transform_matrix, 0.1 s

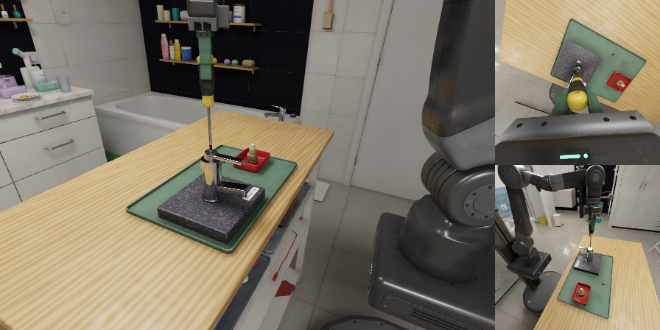R 559 104 331, 0 0 -100, 50 -87 0, 31. Base. Camera 240 570 419, 38 -80 -47, -89 -45 3
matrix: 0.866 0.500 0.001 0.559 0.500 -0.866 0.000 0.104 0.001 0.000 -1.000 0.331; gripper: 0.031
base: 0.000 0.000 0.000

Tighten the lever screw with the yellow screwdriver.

matrix: 0.737 0.675 -0.001 0.559 0.675 -0.737 0.000 0.105 -0.001 0.000 -1.000 0.337; gripper: 0.022
